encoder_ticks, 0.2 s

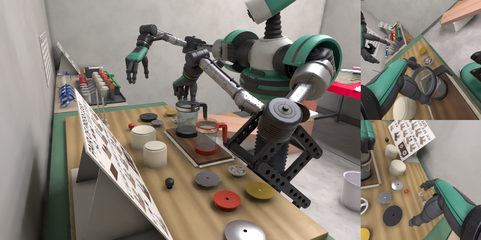R joints 92 74 -69 105 98 -69 -9, 510 -277 224, 0 0 -100, 77 64 0, 96, tips 15 -9 124, 24 103 125, 6 103 125, -10 41 66, -21 39 60. L joints 69 28 -57 113 84 -80 -16, 382 -49 157, -1 -1 -100, 3 100 -1, 88, tips 13 6 125, 24 -98 127, 6 -97 125, -10 -43 56, -22 -42 51. Torso joints 233. Base. Camera 799 831 466, -38 -85 -36, -92 40 1
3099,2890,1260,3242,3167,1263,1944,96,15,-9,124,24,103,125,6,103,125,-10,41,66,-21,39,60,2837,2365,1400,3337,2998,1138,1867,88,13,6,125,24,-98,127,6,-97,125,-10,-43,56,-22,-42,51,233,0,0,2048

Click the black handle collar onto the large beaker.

3100,2885,1261,3236,3168,1260,1942,96,15,-10,124,24,103,125,6,103,125,-10,41,66,-21,39,59,2825,2368,1390,3331,2992,1142,1859,73,17,-42,124,22,-79,129,6,-74,123,-10,-43,56,-21,-41,51,232,0,0,2048
